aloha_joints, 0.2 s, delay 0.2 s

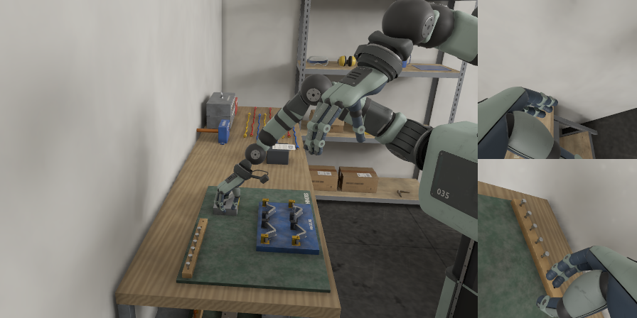R joints 128 35 -34 88 -32 -1 -30, 496 -518 982, 1 0 -100, 100 -8 1, 20, tips 12 23 104, 20 55 105, 6 56 105, -8 34 55. L joints 157 -9 28 55 43 -60 -17, 567 58 1415, 0 0 -100, -100 0 0, 81, tips 13 10 103, 18 -89 104, 3 -89 105, -11 -90 102. Torso joints 828. Base. Camera 951 507 1613, -40 -84 -38, -90 43 2
[2.734, -0.152, 0.489, 0.955, 0.742, -1.039, -0.289, 1.00, 0.013, 0.010, 0.103, 0.018, -0.089, 0.104, 0.003, -0.089, 0.105, -0.011, -0.090, 0.102, 2.234, 0.609, -0.595, 1.532, -0.551, -0.012, -0.521, 0.25, 0.012, 0.023, 0.104, 0.020, 0.055, 0.105, 0.006, 0.056, 0.105, -0.008, 0.034, 0.055, 0.828, 0.000, 0.000, 0.000]

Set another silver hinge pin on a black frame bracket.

[2.736, -0.152, 0.490, 0.957, 0.743, -1.039, -0.289, 1.00, 0.013, 0.010, 0.103, 0.018, -0.089, 0.104, 0.003, -0.089, 0.105, -0.011, -0.090, 0.102, 1.921, 0.668, -0.352, 0.995, -0.500, -0.240, -0.338, 0.25, 0.012, 0.023, 0.104, 0.020, 0.056, 0.105, 0.006, 0.056, 0.105, -0.008, 0.034, 0.055, 0.828, 0.000, 0.000, 0.000]
